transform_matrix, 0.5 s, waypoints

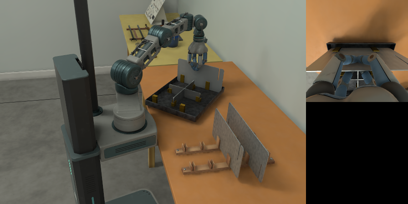R 592 303 136, 0 -3 -100, -22 -98 3, 2, tips 0 -11 155, 10 0 156, 0 11 156, -10 0 157. Base. Camera -308 -1031 850, 36 78 -51, 91 -42 1
matrix: 0.976 -0.217 -0.003 0.592 -0.217 -0.976 -0.031 0.303 0.003 0.031 -1.000 0.136; gripper: 0.002; thumb: 0.000 -0.011 0.155; index: 0.010 0.000 0.156; middle: 0.000 0.011 0.156; ring: -0.010 0.000 0.157
base: 0.000 0.000 0.000

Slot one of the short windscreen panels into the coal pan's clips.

matrix: 0.976 -0.217 -0.008 0.591 -0.217 -0.976 -0.032 0.304 -0.001 0.033 -0.999 0.157; gripper: 0.031; thumb: 0.000 -0.028 0.157; index: 0.028 0.000 0.157; middle: 0.000 0.027 0.157; ring: -0.028 0.000 0.157
